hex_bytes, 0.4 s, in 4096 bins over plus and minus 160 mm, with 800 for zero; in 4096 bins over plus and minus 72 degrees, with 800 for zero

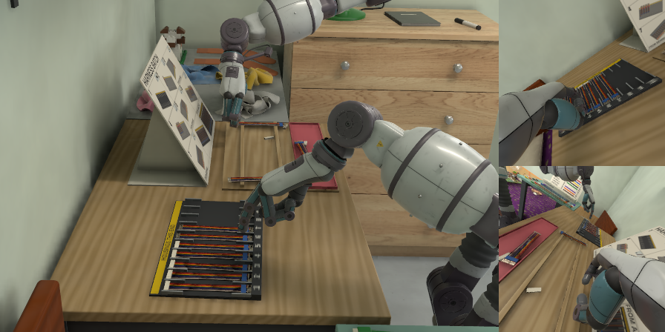R -24 644 1640, 0 100 -6, -12 -6 -99, 11, tips 24 36 133, 26 80 135, 9 54 92. L 81 620 1038, 2 100 -1, 100 -2 2, 0, tips 44 -96 117, 40 -136 150, 7 -50 81. Base. Camera 697, 1 42 91, 100 -3 0

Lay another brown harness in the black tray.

8273EA7EC800800800E84800800800800800800800800800800800800800800800FFF800800800800800800800800800800800800
